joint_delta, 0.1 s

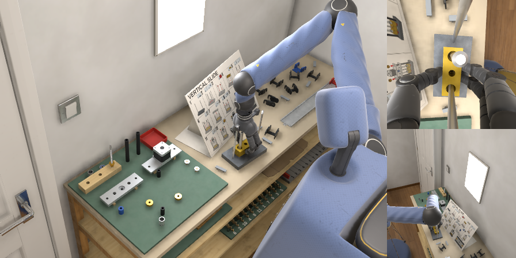R joints 124 45 -136 132 -71 4 -7, 554 -334 912, -3 -17 -98, -100 9 2, 34, tips 0 -28 176, 15 28 178, -15 28 178. Torso joints 664. Base. Camera -219 916 2334, 47 -56 -68, -73 -69 6

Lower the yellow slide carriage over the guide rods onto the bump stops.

R501501500500500500499485t500519493i500485496m500485495 B500500500
